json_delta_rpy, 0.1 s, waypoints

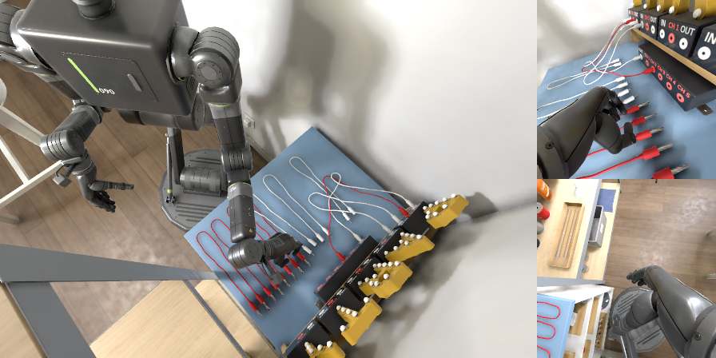R 263 -88 122, 4 69 -72, 53 -62 -58, 96, tips 15 -12 123, 21 106 124, 4 106 125, -13 107 122, -28 104 102. L 374 473 32, 27 32 -91, 76 -65 0, 7, tips 17 -31 107, 18 -63 108, 6 -43 74, -10 -40 66, -21 -39 60. Base. Camera 449 380 940, -35 -1 -94, -11 99 3

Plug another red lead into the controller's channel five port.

{"right": {"position": {"x": 0.2, "y": -0.1, "z": -0.1}, "thumb": {"thumb_x": -0.1, "thumb_y": 0.1, "thumb_z": 0.0}, "index": {"index_x": 0.0, "index_y": -0.1, "index_z": 0.0}, "middle": {"middle_x": 0.0, "middle_y": -0.1, "middle_z": 0.0}, "ring": {"ring_x": 0.0, "ring_y": -0.1, "ring_z": 0.0}, "little": {"little_x": 0.0, "little_y": -0.1, "little_z": 0.0}}, "left": {"position": {"x": -0.2, "y": -0.9, "z": -6.6}, "rotation": {"roll": 0.6, "pitch": 0.4, "yaw": 0.3}, "grip": 0.09, "thumb": {"thumb_x": 0.0, "thumb_y": 2.0, "thumb_z": 0.0}, "index": {"index_x": 0.0, "index_y": -2.0, "index_z": 0.0}, "middle": {"middle_x": 0.0, "middle_y": -0.2, "middle_z": -0.6}, "ring": {"ring_x": 0.0, "ring_y": 0.3, "ring_z": -0.5}, "little": {"little_x": 0.2, "little_y": 0.1, "little_z": 0.0}}, "base": {"forward": 0.1, "left": 0.0, "turn_left": -0.1}}
